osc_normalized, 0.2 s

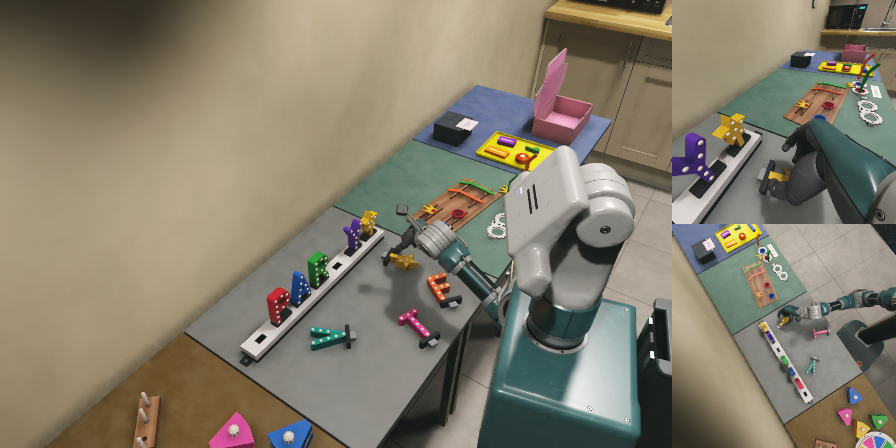R 403 -546 70, 60 -7 -80, -12 -99 0, 29, tips 15 17 124, 15 77 126, 6 43 74, -10 40 66, -21 39 60. Base. Camera 125 501 1045, 31 -70 -64, -93 -38 -4

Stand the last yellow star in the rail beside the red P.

[-0.056, 0.029, -0.038, 0.003, 0.083, 0.035, 0.40, 0.000, 0.000, 0.000, 0.000, 0.000, 0.000, 0.000, 0.000, 0.000, 0.000, 0.000, 0.000, 0.000, 0.000, 0.000, 0.000, 0.000, 0.000]
